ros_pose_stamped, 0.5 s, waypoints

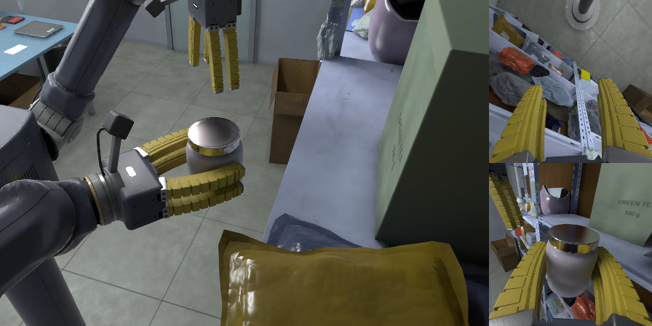R 603 -68 1532, 66 75 -5, 75 -67 0, 74. L 520 145 1540, 0 0 -100, -65 76 -1, 89. Camera 733 -470 1888, -18 74 -65, 96 26 3
right_pose: {position: {x: 0.6031, y: -0.0680, z: 1.5323}, orientation: {x: -0.661, y: -0.294, z: -0.629, w: 0.284}}
right_gripper: {position: 0.0739}
left_pose: {position: {x: 0.5198, y: 0.1455, z: 1.5398}, orientation: {x: -0.349, y: 0.937, z: -0.003, w: 0.001}}
left_gripper: {position: 0.0895}

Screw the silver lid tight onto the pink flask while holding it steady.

right_pose: {position: {x: 0.6859, y: -0.0824, z: 1.5855}, orientation: {x: -0.690, y: -0.224, z: -0.654, w: 0.216}}
right_gripper: {position: 0.0646}
left_pose: {position: {x: 0.5179, y: 0.1498, z: 1.5398}, orientation: {x: -0.349, y: 0.937, z: 0.000, w: 0.000}}
left_gripper: {position: 0.0892}
